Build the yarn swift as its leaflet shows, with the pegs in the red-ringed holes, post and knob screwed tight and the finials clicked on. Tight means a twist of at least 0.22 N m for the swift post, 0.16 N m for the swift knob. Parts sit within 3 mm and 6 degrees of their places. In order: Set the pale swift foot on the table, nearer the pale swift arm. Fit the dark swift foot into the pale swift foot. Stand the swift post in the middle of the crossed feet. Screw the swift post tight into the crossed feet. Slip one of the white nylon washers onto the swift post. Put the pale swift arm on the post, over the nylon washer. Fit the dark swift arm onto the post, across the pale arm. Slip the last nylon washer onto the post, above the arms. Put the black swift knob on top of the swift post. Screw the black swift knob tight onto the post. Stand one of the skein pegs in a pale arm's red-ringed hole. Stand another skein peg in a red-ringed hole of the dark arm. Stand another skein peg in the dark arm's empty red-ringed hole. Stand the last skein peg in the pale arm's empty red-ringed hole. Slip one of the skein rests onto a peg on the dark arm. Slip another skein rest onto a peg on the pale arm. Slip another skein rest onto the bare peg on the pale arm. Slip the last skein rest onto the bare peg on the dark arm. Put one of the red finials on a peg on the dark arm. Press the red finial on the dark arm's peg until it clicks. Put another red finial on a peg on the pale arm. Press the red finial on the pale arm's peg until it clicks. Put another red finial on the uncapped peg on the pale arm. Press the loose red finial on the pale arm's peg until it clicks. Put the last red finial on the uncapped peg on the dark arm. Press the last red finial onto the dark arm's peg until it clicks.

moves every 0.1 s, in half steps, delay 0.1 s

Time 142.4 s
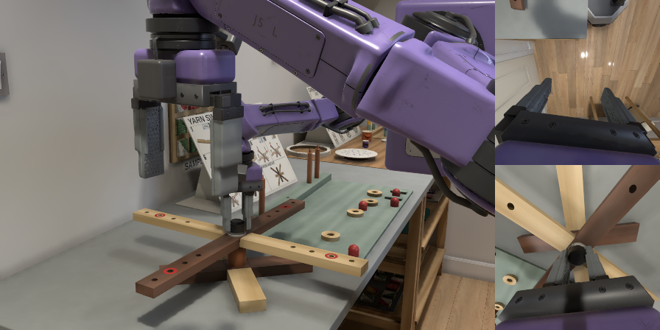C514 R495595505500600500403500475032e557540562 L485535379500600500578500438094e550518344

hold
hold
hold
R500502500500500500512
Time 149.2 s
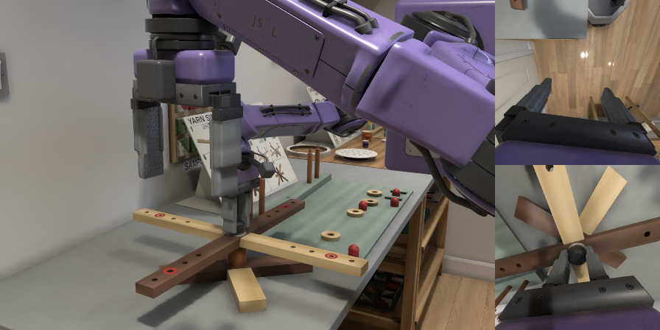C514 R495595505499600500424500435033e558542561 L485535379500600500578500438094e550518344

R502502499500616500500e497492503
R500502500500572500500
hold
hold
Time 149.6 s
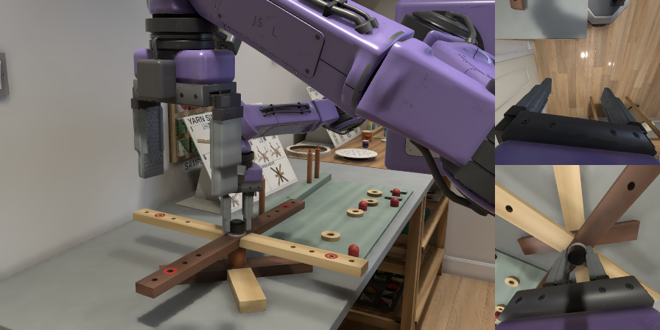C514 R495595505499600500403500478033e557541561 L485535379500600500578500438094e550518344

hold
hold
hold
R500502500500498500511
hold
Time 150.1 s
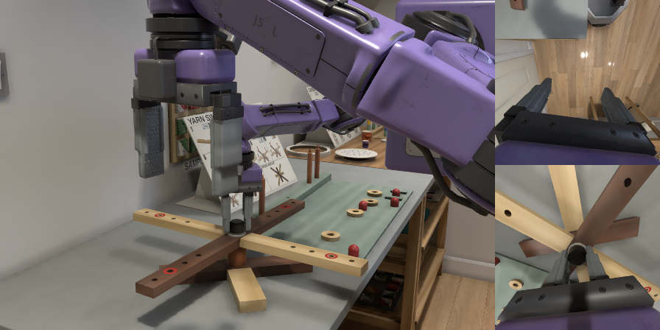C514 R495595505500600500402500481033e557541561 L485535379500600500578500438094e550518344

R500500500
hold
R502498499500492500500
R502498499500456500500e501504498
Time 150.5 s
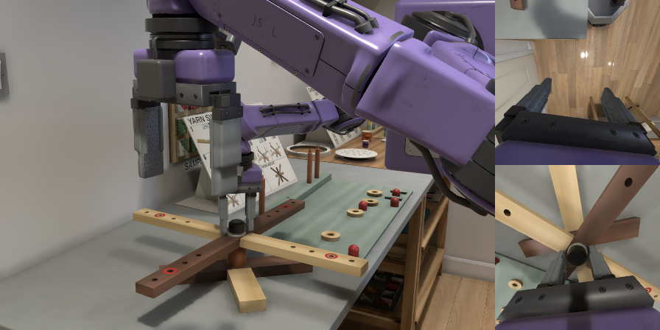C514 R495595505500600500402500480044e557541561 L485535379500600500578500438094e550518344

R500500500500412500500e503508497
R500500500500374500500e505512494
R500500500500354500500e505512494
R500500500500346500500e505512494
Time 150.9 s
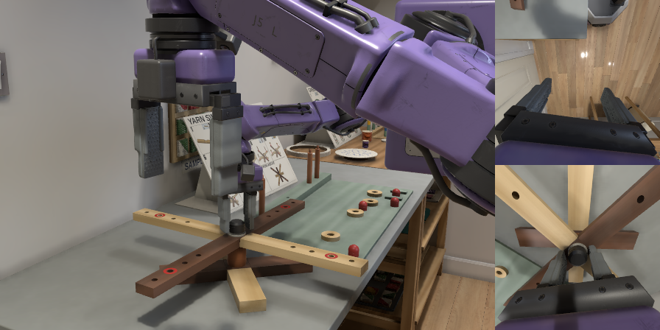C514 R495595505500600500418500442044e558542561 L485535379500600500578500438094e550518344

R500500500500342500500e503510495
R500500500500342500500e503510495
R500500500500340500500e503510495
R500500500500340500500e502510493
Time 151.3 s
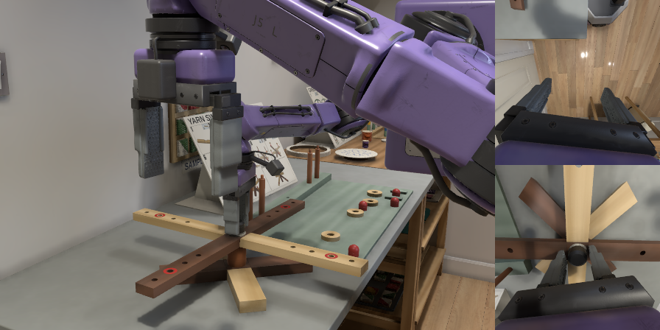C514 R495595505500600500485499401044e558544560 L485535379500600500578500438094e550518344

R500500500500340500500e504510493
R500500500500342500500e504510493
R500500500500342500500e504510493
R501500502500342500500
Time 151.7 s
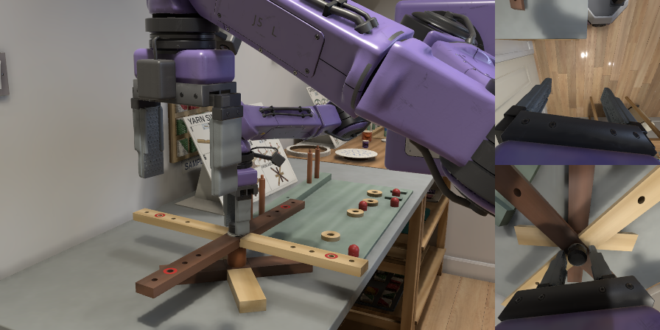C514 R495595505500600499561499421044e559545559 L485535379500600500578500438094e550518344

R501500502500342500500e503508495
R500500500501342502500e503508495
R500500500501342502500e504512493
R502500499501342502500e504510493
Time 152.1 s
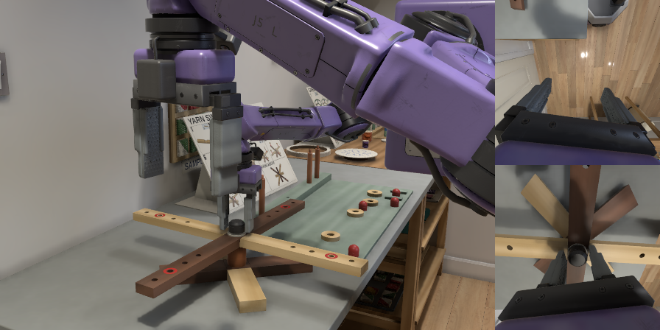C514 R495595505501600499598499480044e559546559 L485535379500600500578500438094e550518344

R502500499500340500500e503508495
R500500500500340500500e503508495
R500500500500342500500e503508495
R500500500500342500500e503508495
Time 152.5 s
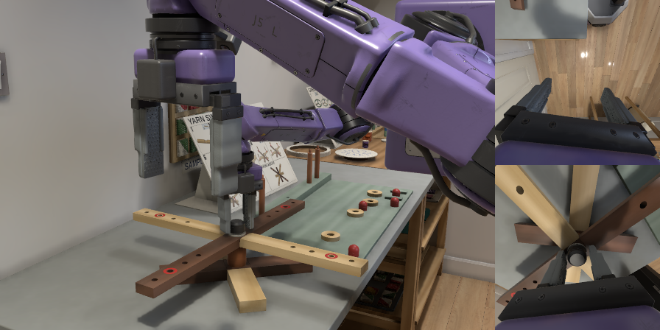C514 R495595505500600500576500566044e560547558 L485535379500600500578500438094e550518344

R500500500500342500500e503506495
R500500500500342500500e503506495
R500500500500342500500e505506496
R501500502500342500500e505508496
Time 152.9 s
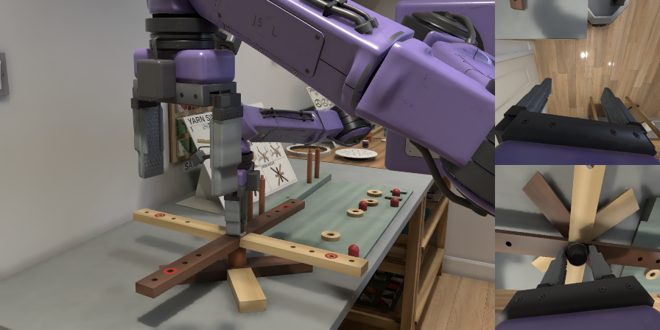C514 R495595505501600500515500599044e560548557 L485535379500600500578500438094e550518344

R501500502500340500500e505508496
R501498502500340500500
R500500500500348500500e503506497
R500500500500386500500
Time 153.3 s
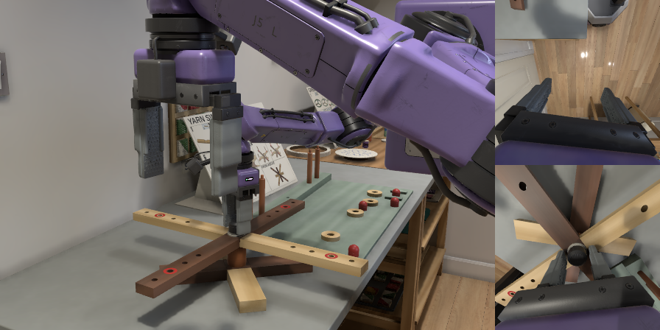C514 R495595505500600501431500572044e560549557 L485535379500600500578500438094e550518344

hold
hold
R500500500500488500460
R500500500500496500460
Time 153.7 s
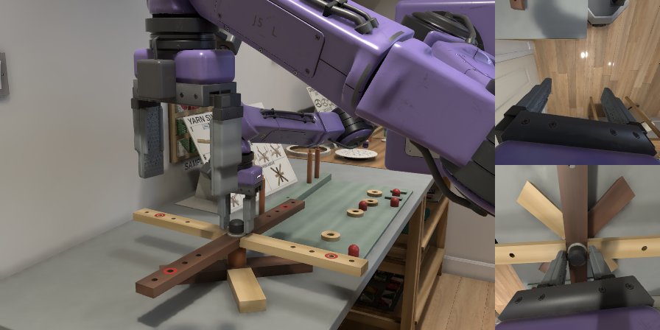C514 R495595505500600501409500541044e561549556 L485535379500600500578500438094e550518344

R500500500500500500467
hold
R500500500500508500500
R500500500498544501500e500500500
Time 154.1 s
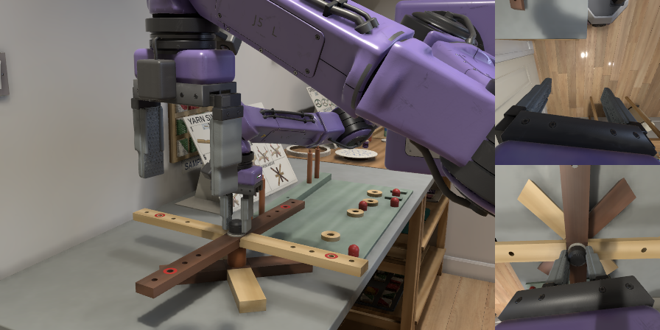C514 R495595505500600501408500539033e560549556 L485535379500600500578500438094e550518344

R500500500498588501500e501500502
R500502500500624500500e501498502
R500502500500644500500e499496502
R500502500500652500500e499496504
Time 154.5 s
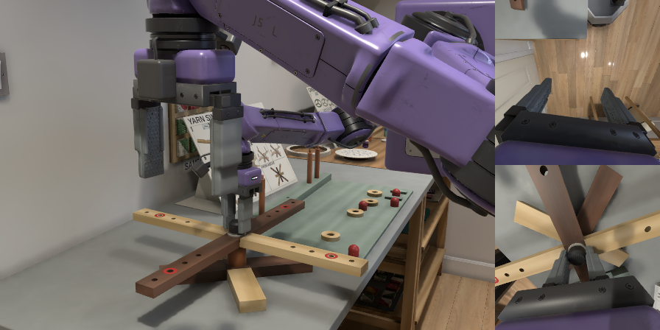C514 R495595505500600500432500573033e560549556 L485535379500600500578500438094e550518344

R500502500500654500500e499496504
R500502500500656500500e499496504
R500502500500656500500e499496504
R500502500500656500500e499494504
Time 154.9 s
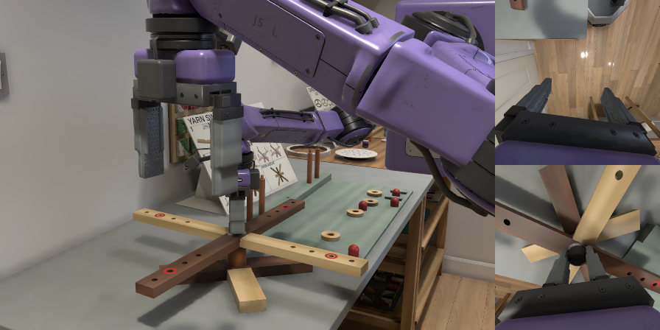C514 R495595505500600500503500600033e560548557 L485535379500600500578500438094e550518344

R500502500500656500500e499494504
R500502500500656500500e499494504
R500502500500656500500e497494505
R501502502500656500500e497494505
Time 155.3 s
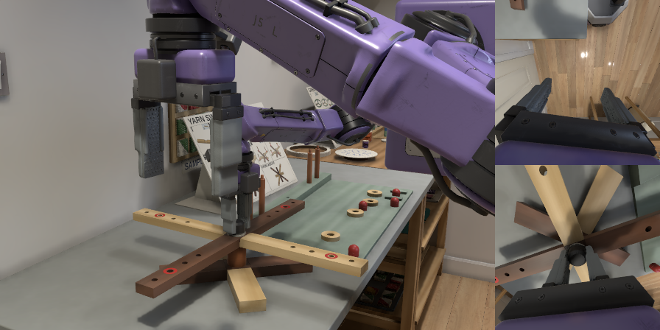C514 R495595505501600500574500567033e560547557 L485535379500600500578500438094e550518344

R501502502500656500500e497494505
R501502502500656500500e497494505
R501502502500656500500e497494505
R501502502500654500500e497494505
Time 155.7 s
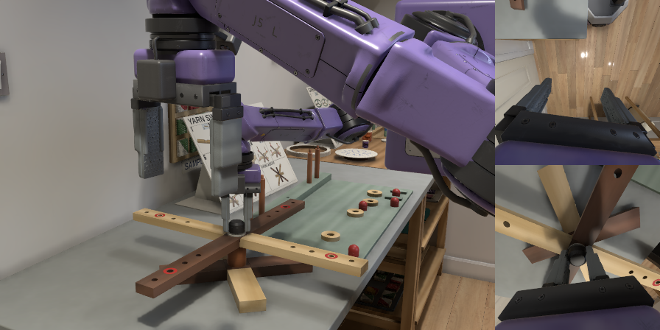C514 R495595505500600499599500484033e559546559 L485535379500600500578500438094e550518344

R501502502500654500500e497492505
R501502502500656500500e497494503
R501502502500656500500
R501502502500656500500e495492504
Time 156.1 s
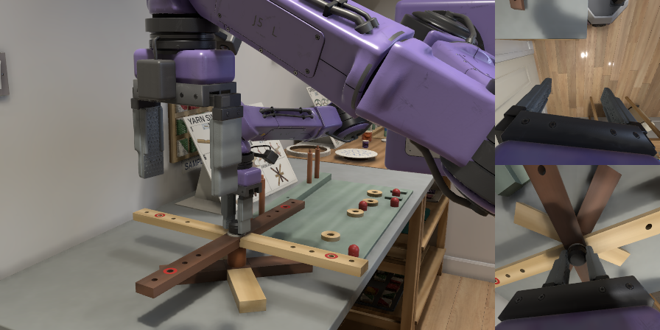C514 R495595505500600499558500419033e559545559 L485535379500600500578500438094e550518344

R501502502500656500500e497494503
R501502502500656500500
R501502502500656500500e497492503
R500502500500656500500e497492503
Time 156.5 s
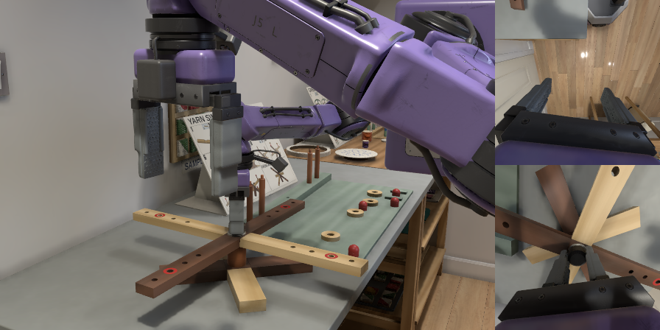C514 R495595505499600500482500402033e558544560 L485535379500600500578500438094e550518344

R500502500500648500500
R500502500500612500500e499496502
hold
R500502500500534500500
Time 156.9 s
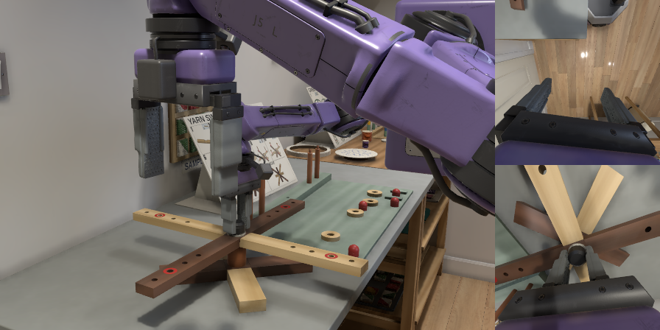C514 R495595505499600500430500429033e558542561 L485535379500600500578500438094e550518344

hold
hold
hold
hold
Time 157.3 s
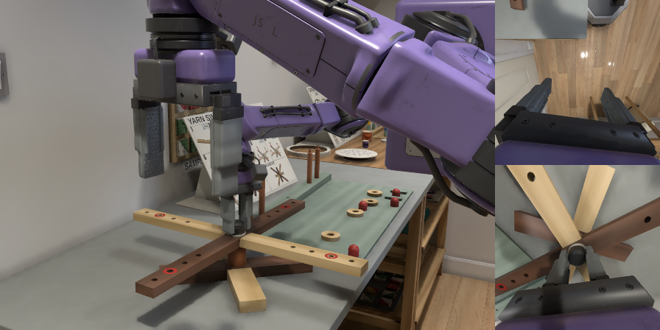C514 R495595505499600500424500435033e558543561 L485535379500600500578500438094e550518344

R500502500500502500513
hold
hold
hold
hold
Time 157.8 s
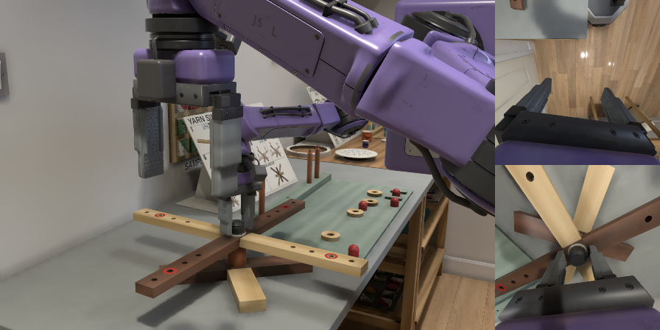C514 R495596505499600500423500436046e558543561 L485535379500600500578500438094e550518344

hold
R500480500
R502462508500498500500
R513444538500494500500e509474539
R528440575499490498500e532474566
R541446611499486498500e556478586
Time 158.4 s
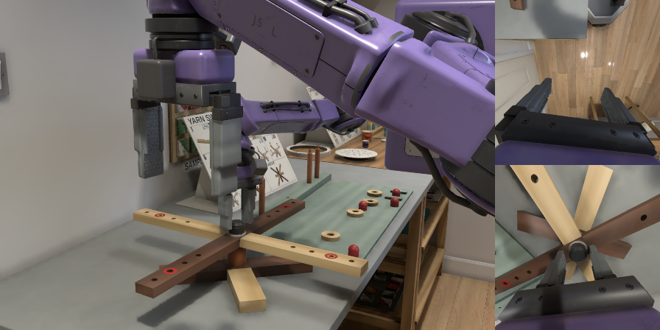C514 R496590507499600500424500435046e559540565 L484535379500600500578500438094e550518344

R550458635499482498500e576480597
R553468647500482500500e590482595
R555474653500480500500e599482590
R556476655500480500500e605480582
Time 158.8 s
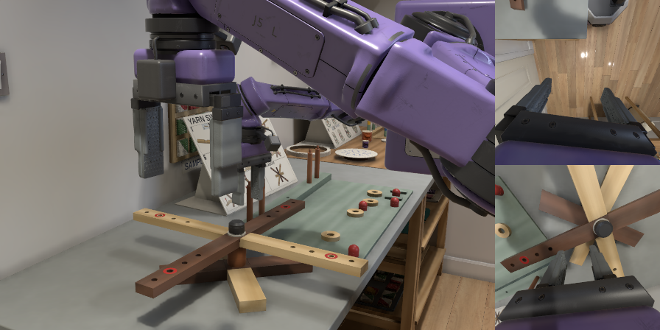C514 R502584526499600500430499429046e571537579 L485535380500600500578500438094e550518344

R556478655501480498500e607478573
R556480657501480498500e606474565
R556482657501480498500e606474555
R556482657501480498500e604468549
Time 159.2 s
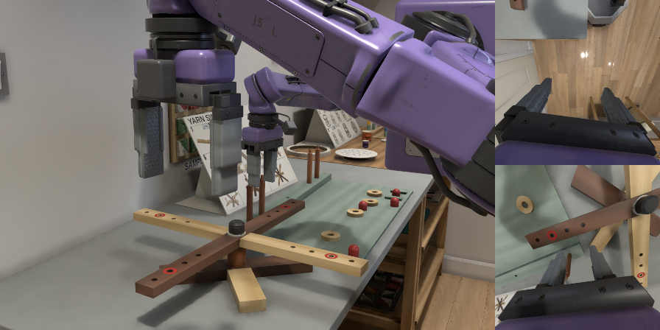C514 R511581548499600500437499422046e587534589 L485535379500600500578500438094e550518344

R556484657502480499500e601468539
R557484654502480499500e597462534
R557486654500480500492e592454529
R556488655500480500500
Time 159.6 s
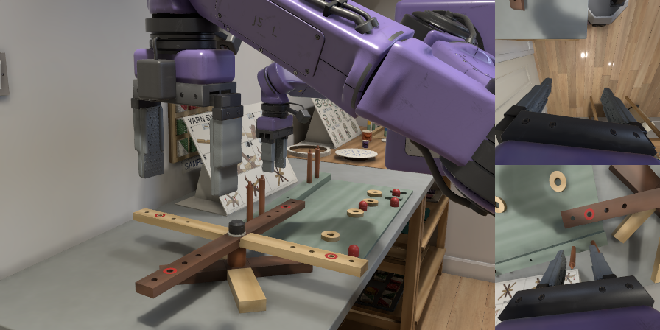C514 R519578571499600500446499416046e602529594 L485535379500600500578500438094e550518344

R556492657500482500500
R556494655502482499500
R556496655502482499500
R556498655502480499500
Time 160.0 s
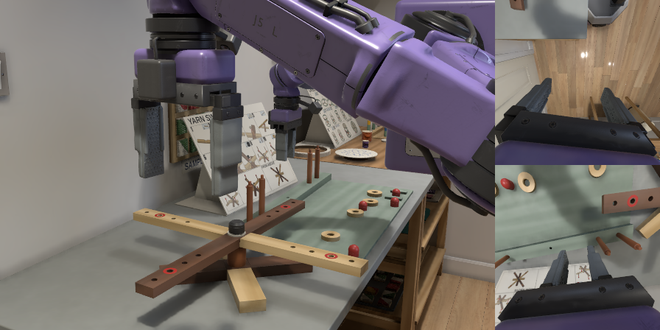C514 R528577594499600499454499411038e613522597 L485535379500600500578500438094e550518344

R556500657500480500500
R556502655500480500500
R556504655500480500500
R556506655502480499500
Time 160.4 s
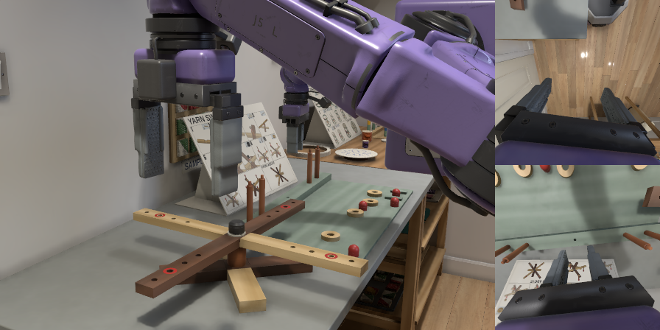C514 R536577617500600499464499407038e618518597 L485535379500600500578500438094e550518344

R556508655502480499500
R555512653502480499500
R553514647502482499500
R547514624502484499500
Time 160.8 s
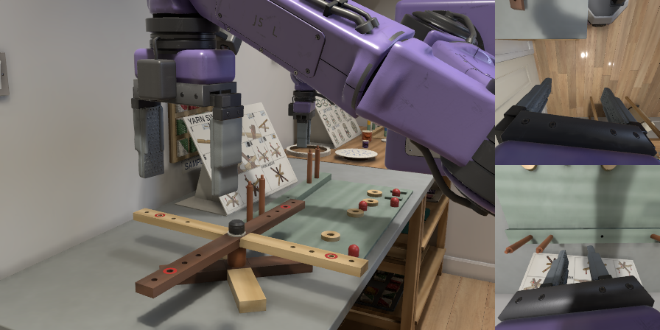C514 R544578639500600499473499404038e616518597 L485535379500600500578500438094e550518344

R536512596502488499500
R524508560
hold
hold
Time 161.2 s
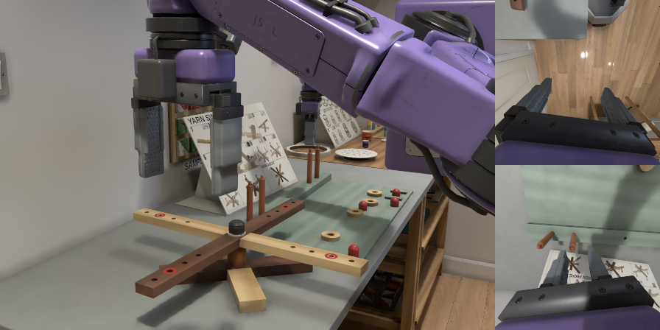C514 R550580654500600499479499402038e611519597 L485535380500600500578500438094e550518344

hold
hold
hold
R498514501
R498530501
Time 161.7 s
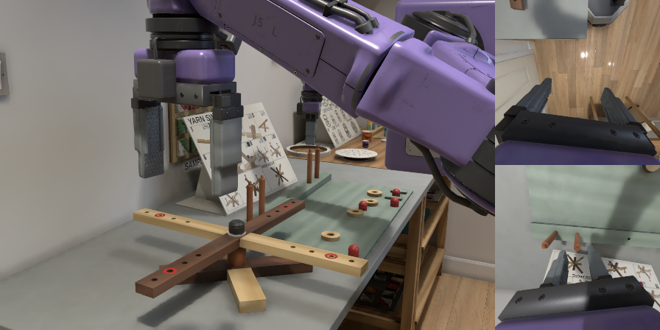C514 R550580655500600500480500402038e611519597 L485535380500600500578500438094e550518344

R498554501
R498568501
R499568502e487528491
R498558501
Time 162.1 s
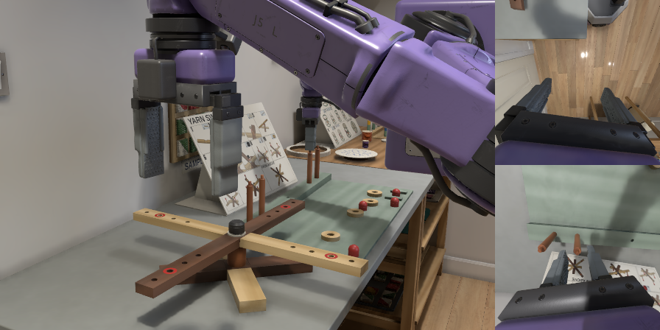C514 R550588655500600499479500402038e609521597 L485535379500600500578500438094e550518344

R501538502
hold
R500508500
R500502500501500502462
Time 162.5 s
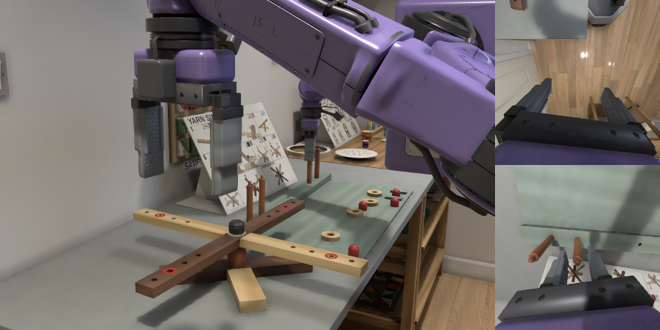C514 R550593655500600499480500402038e608524596 L485535380500600500578500438094e550518344

hold
hold
hold
hold
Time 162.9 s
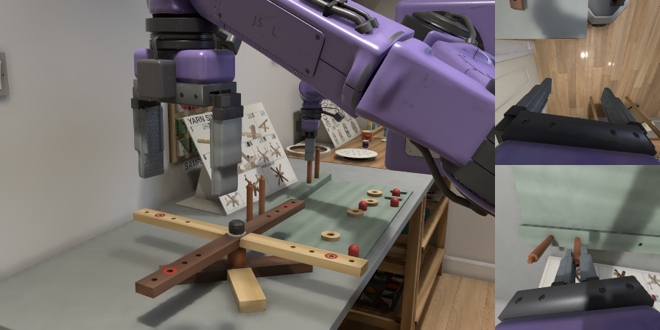C514 R550594655499600500480500402014e608524596 L485535380500600500578500438094e550518344

hold
R500482500
R501460496
R499428484500494500500
R497410461500486500500
R497414424500474500500
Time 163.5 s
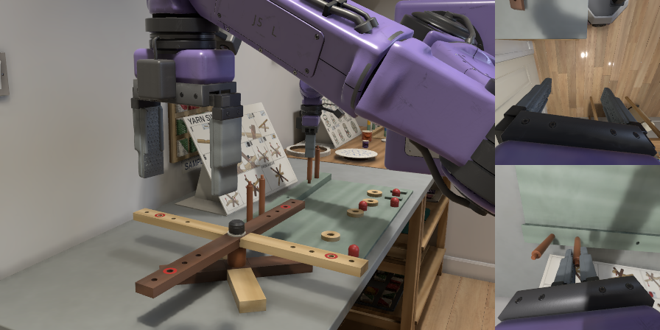C514 R550590655499600500480500402014e610522597 L485535380500600500578500438094e550518344

R496432387499462498500
R496454357499452498500
R495466341498448499500
R494472335498446499500
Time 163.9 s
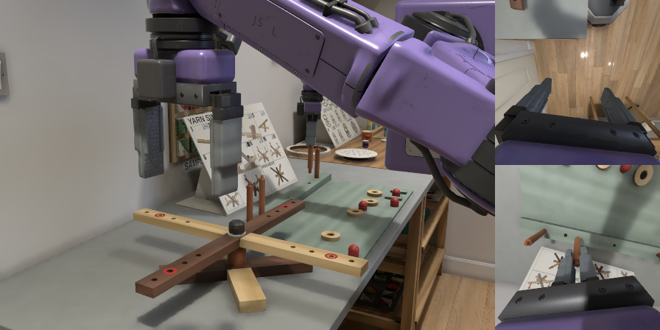C514 R549578642499600501495501400014e620515597 L485535379500600500578500438094e550518344

R493476333498444499500
R492478331498444499500
R495480333498444499500
R495480333498444499500
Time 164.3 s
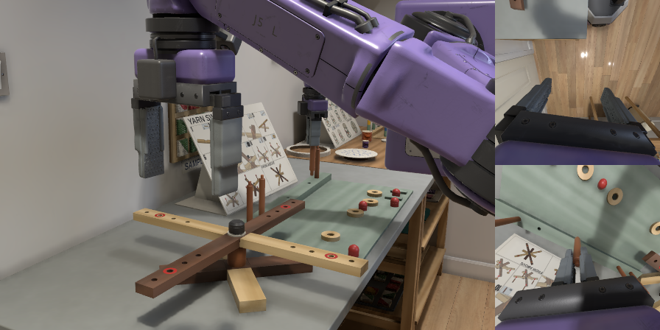C514 R547574615499600501527501404014e629510596 L485535379500600500578500438094e550518344

R495482333498444499500e503504497
R493484333498444499500
R493486333498444499500
R493486333498444501500
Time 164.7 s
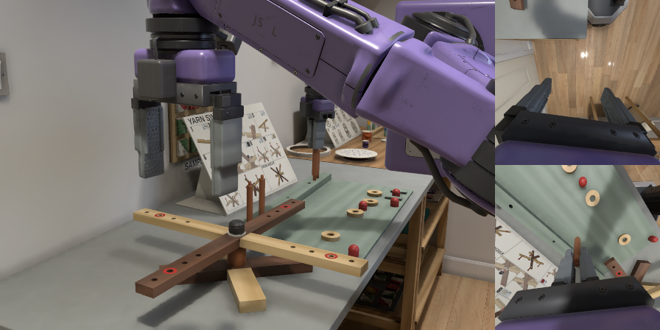C514 R546571593500600501549501413014e630510596 L485535379500600500578500438094e550518344

R492488331498444501500e452538506
R493490333500444500500e435544506
R493494333500444500500e418554503
R492494336500444500500e402554501
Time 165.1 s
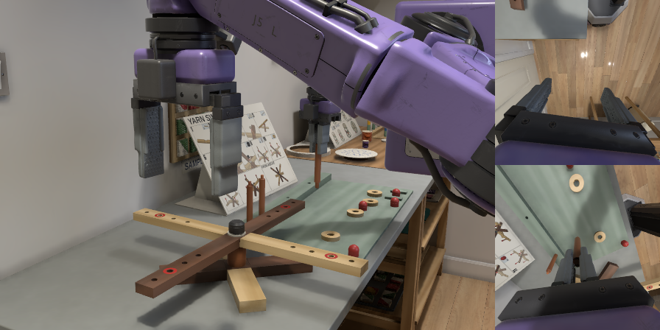C514 R544569566500600500574500433014e621516597 L485535379500600500578500438094e550518344

R494496335498444501500e387558491
R494498335498444501500e372556483
R494500335498444501500e361554472
R494502335500444500500e348552459
